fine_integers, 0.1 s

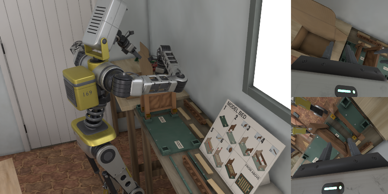R 431 46 209, -11 14 -98, 79 61 -1, 50. L 441 299 315, 64 -6 -76, -9 -100 0, 38. Base. Camera -493 -1311 933, 46 77 -44, 84 -54 -6
43051,4601,20941,-13090,-26718,-1115,5049,44090,29894,31511,29187,-1243,10650,3774,0,0,0

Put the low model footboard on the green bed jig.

43473,8405,19753,-10035,-28598,-615,5049,44087,29900,31500,29195,-1243,10657,3774,6,0,0
